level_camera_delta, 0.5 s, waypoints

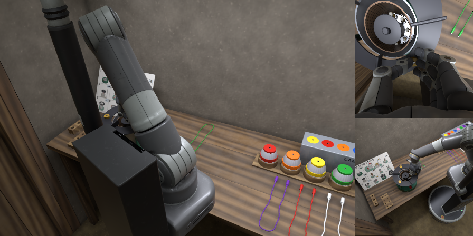R -260 738 1018, 2 100 1, 96 -1 -28, 5, tips 0 -13 173, 30 10 176, 0 15 174, -30 9 176. Base. Camera 1764, -5 58 81, 100 8 0

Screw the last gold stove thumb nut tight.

R500497494498502499515t500489502i500514502m500509504r500514502 B500500500
